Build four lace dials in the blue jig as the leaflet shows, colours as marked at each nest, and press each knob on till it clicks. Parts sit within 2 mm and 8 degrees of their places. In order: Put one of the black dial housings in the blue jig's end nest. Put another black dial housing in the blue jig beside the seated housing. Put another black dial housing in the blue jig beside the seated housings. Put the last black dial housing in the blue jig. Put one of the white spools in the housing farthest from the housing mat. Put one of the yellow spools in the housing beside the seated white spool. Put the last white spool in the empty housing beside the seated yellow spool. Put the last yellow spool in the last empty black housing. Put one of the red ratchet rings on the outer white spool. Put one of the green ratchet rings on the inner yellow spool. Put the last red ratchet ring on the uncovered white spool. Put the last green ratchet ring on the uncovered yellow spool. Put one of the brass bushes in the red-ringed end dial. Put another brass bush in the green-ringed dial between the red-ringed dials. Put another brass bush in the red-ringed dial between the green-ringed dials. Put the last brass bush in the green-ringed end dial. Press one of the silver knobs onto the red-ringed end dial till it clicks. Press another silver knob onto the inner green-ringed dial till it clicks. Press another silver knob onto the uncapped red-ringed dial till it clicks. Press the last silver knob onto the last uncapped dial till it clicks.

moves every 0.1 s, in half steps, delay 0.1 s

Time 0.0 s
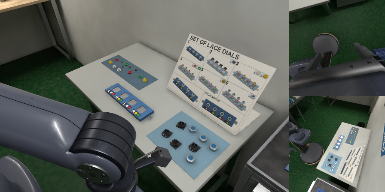C540 R484610288500600499571499429110e408516305

hold
B502502500
B508506498
B517513496
R500500504 B526519495
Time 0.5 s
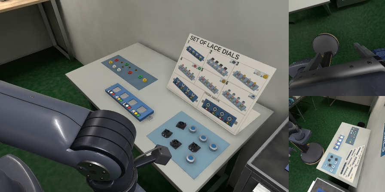C540 R485610291500600499570499429110e409516309

B533525494
B539530492
B545534491
B548536491
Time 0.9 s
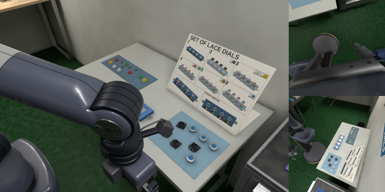C540 R487610307500600499569499428110e411516323

B552539490
B554541489
B553540489
B552539489
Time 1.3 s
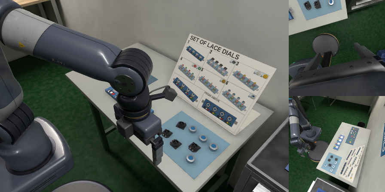C540 R491610332500600499567499426110e416516349

B550538490
B545534491
B540531492
B534526493
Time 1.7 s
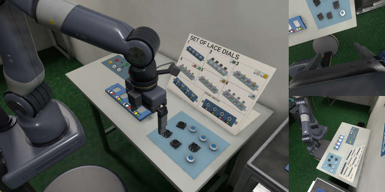C540 R496610354500600499564499424110e421516374

B527520495
B519514496
B510508498
hold
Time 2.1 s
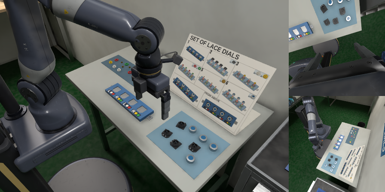C540 R499610366500600499563499423110e425516389

hold
hold
hold
hold
R504512509
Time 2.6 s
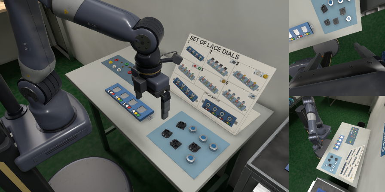C540 R499610366500600499563499423110e425516390

R510528517
R515544527500498500500
R520556534500496500460
R522566539500494500460
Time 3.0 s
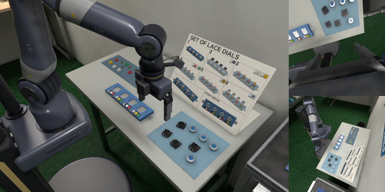C540 R501617370500600499564499423110e428517390

R525576544500492500460
R527580545500490500460
R526584542501490498460
R522586539502492499462
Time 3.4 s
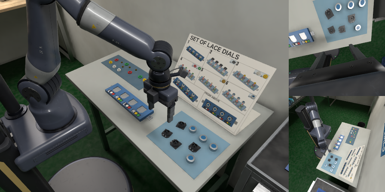C540 R507634380500600499569499428075e440522391

R521586537502492499500
R520586534500490500500
R517586530500490500500
R513576522501492498500
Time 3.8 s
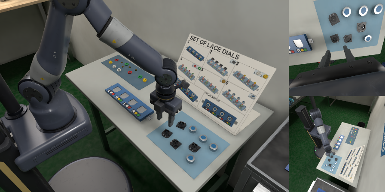C540 R512656388499600500574500433042e458533393

R506562514501494498500
R502544507
R501526502
R500510500
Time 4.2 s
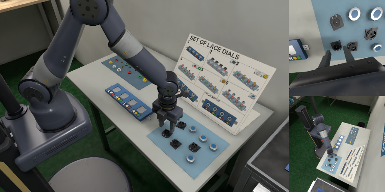C540 R513666390500600500576500435042e464538394

hold
hold
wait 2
R498498499500498500500
hold
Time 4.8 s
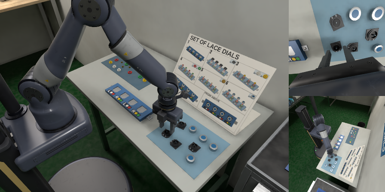C540 R513667390500600500576500435042e465538394

hold
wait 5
R499510502
R499522504
R499526502
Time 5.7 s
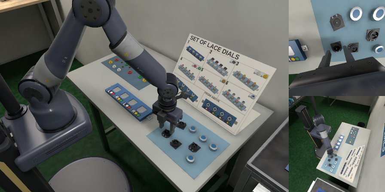C540 R513668390500600500577500436042e465539394

R500524500
R500516500
R499510502
hold
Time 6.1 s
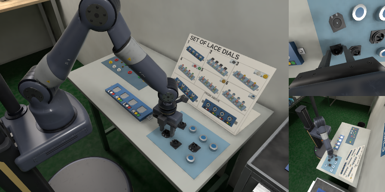C540 R513673391500600500577500436042e468542394

R498500499
R498498499500500500486
hold
hold
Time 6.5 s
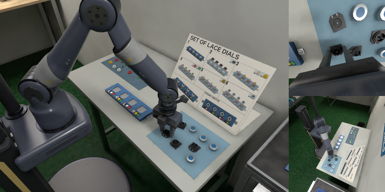C540 R513673391500600500577500436032e468542394

hold
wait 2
R498480499
R496462501
R486450515500502500500
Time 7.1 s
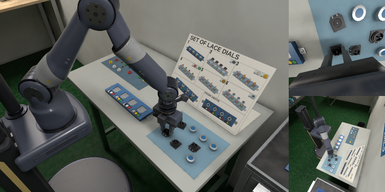C540 R513669391500600500577500436031e466540394

R472448534
R453460558500504500500
R438476574500506500500
R432488583500506500500
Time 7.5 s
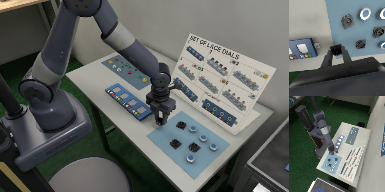C540 R506661400500600500575499434031e459533398

R431496585502504501500
R431500585502504501500
R432500583502506501500
R432500583502506501500
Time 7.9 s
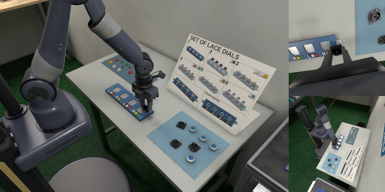C540 R491660419501600500572499431031e451528408

R432500583502506501500
R431500585499506502500
R431498585499506502500
R432500583502504501500
